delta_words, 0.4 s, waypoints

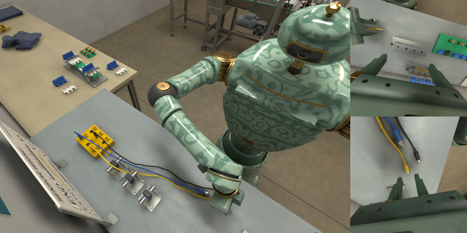R 162 607 112, 25 96 -14, 56 -2 83, 32. L 279 417 -35, 0 100 0, 79 0 -61, 110. Base. Camera 1531, -1 79 61, 100 2 0

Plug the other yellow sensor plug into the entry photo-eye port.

R left 3 down 51 ccw 1 L right 0 B500500500
